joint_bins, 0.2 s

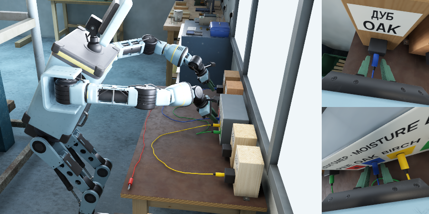R joints 115 -2 -103 51 -110 43 73, 730 64 58, 60 27 -76, 0 -94 -34, 30. L joints 124 48 -116 63 -97 39 22, 728 471 58, 60 11 -80, 0 -99 -13, 30. Torso joints 390. Base. Camera 598 -1494 879, -9 89 -45, 99 11 2

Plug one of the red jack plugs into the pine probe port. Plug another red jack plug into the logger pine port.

134 132 126 142 123 136 142 70 135 133 126 140 120 134 140 71 128 128 128 128
